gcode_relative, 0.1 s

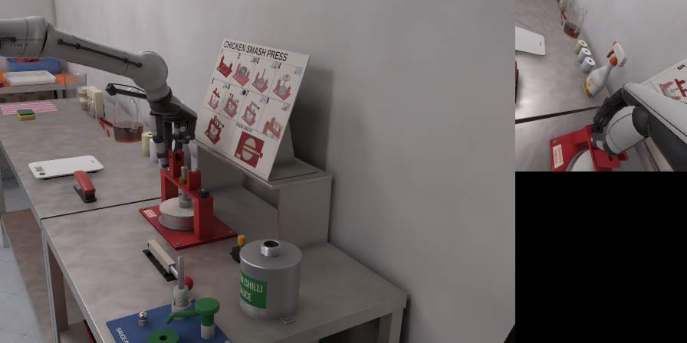R 691 265 155, 1 -4 -100, 70 72 -2, 22, tips 21 43 177, 33 85 178, 9 87 178, -14 61 79, -31 59 72. Base. Camera 186 -1100 615, 47 82 -33, 87 -49 2

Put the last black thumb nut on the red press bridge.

G91 G1 X-0.1 Y0.0 Z-2.2 A0.0 B0.0 C0.0 S7.2
